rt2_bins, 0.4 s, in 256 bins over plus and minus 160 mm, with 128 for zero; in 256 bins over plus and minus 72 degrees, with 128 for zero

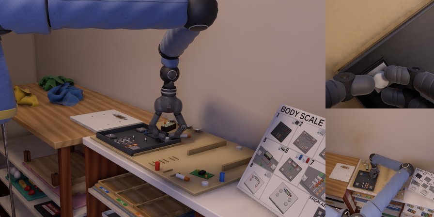R 763 -130 34, -2 1 -100, -77 63 2, 9, tips 0 -17 158, 15 15 160, -15 13 160. Base. Camera -240 -1405 588, 59 77 -26, 80 -61 2

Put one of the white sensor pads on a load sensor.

0 128 128 128 128 128 128 225 128 124 129 128 133 129 128 135 129 128 128 128
